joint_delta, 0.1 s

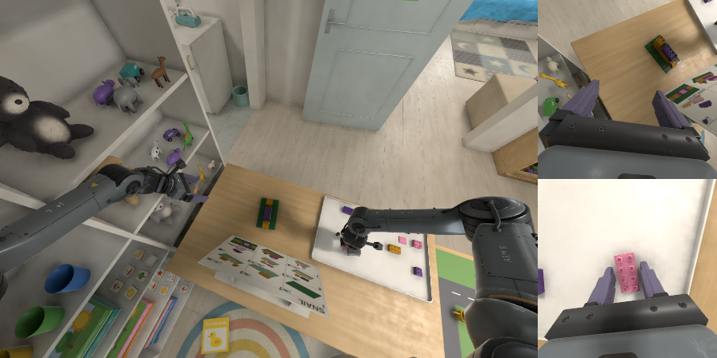R joints 60 59 -117 101 -56 -33 64, 259 -413 24, -10 -28 -96, -94 35 0, 45. L joints 89 37 -117 75 -33 25 -115, 613 173 235, 13 -54 -83, -96 -29 4, 94. Torso joints 635. Base. Camera 224 -17 891, 48 -13 -87, -26 -97 0

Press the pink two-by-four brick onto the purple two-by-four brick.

R500500500500500500500460 B500500500
